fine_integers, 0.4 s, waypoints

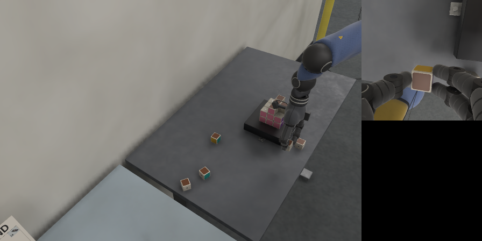R 594 -204 104, -6 15 -99, 23 -96 -16, 28, tips 0 -25 176, 15 25 178, -15 26 178. Base. Camera 199 557 1013, 59 -41 -70, -64 -77 -8
59367,-20402,10377,-29666,-3569,636,2843,0,-2544,17616,1517,2536,17796,-1517,2564,17763,0,0,0

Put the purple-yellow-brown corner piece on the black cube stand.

62951,-27549,15586,-29649,5985,-468,1393,0,-1829,17400,1517,1916,17615,-1517,1951,17582,7,-1,-1
